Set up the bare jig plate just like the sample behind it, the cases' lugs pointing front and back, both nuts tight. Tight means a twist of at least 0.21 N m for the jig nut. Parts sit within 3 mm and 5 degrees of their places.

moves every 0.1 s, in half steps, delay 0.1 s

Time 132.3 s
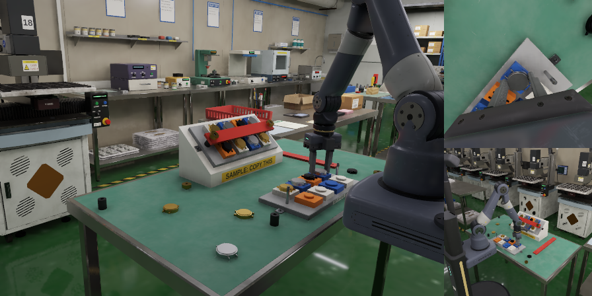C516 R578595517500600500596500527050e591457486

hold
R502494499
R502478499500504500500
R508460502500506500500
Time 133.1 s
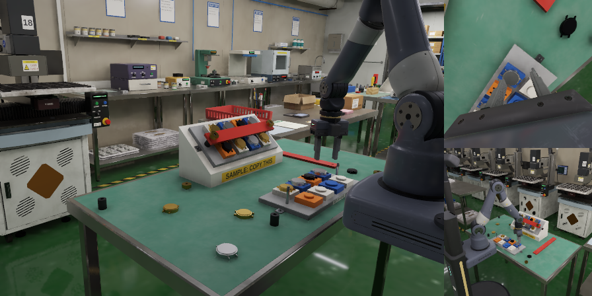C516 R585583521500600500599500516054e598452479

R599494567500528500500
R599500567500528500500
R594512562500526500500
R582524552500522498500
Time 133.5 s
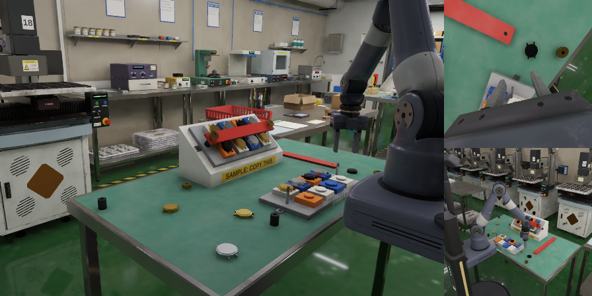C516 R606582535499600500600501495054e608453484

R555540536500518498500
R528548519500514498500
R509544506
R502530500
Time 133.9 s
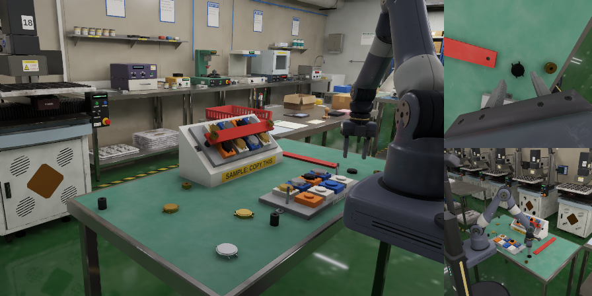C516 R616591542500600500598500483054e615461495

R500516500
hold
hold
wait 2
R499500498
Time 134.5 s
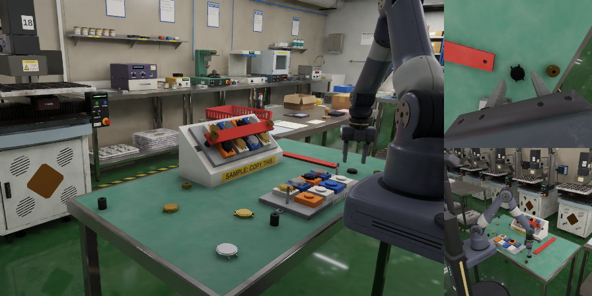C516 R616593542500600500599500483054e615463497

hold
hold
R500502500
R500518500500502500500
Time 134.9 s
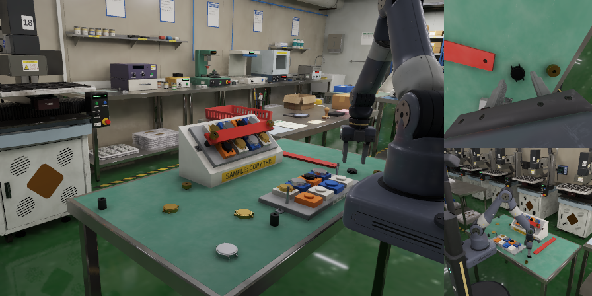C516 R616594542500600500599500483054e615462497

R498534500
R500540500
R500536498
R500520498
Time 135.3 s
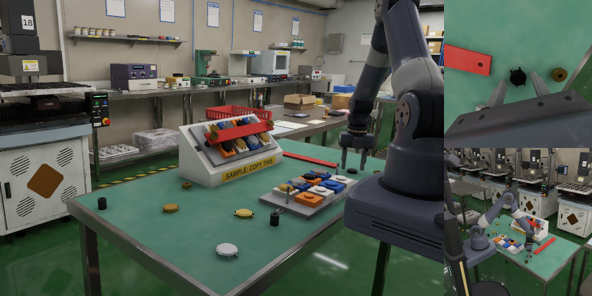C516 R616601542500600500598500482054e615466501

R500506500
hold
R500498498500500500471
hold
hold
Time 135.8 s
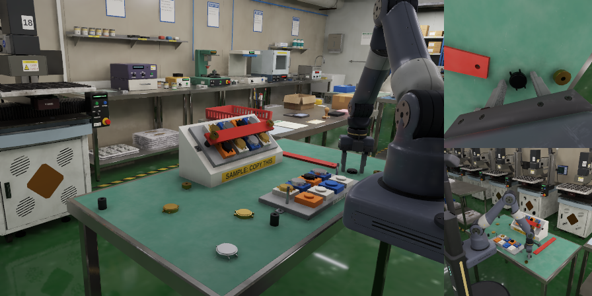C516 R616602542500600500598500482047e615468503

R500500500
hold
hold
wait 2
R499474498500496500500
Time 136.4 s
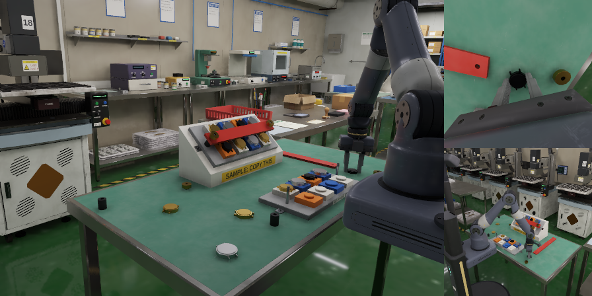C516 R616602542500600500598500482035e615468503

R496448493500490500500
R483426475500482500500
R468418455500474500500
R446432432500468500500
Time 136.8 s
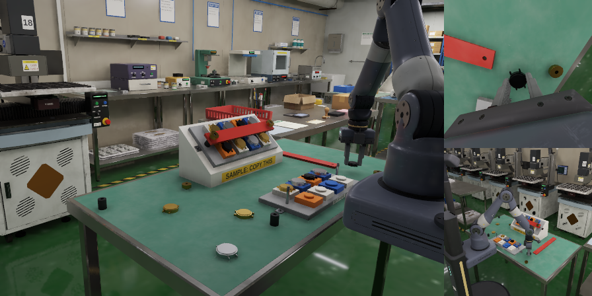C516 R614593540500600500599500489035e614461495

R431458411500466500500
R423480401500466500500
R421494399500466502500
R421500399498466501500
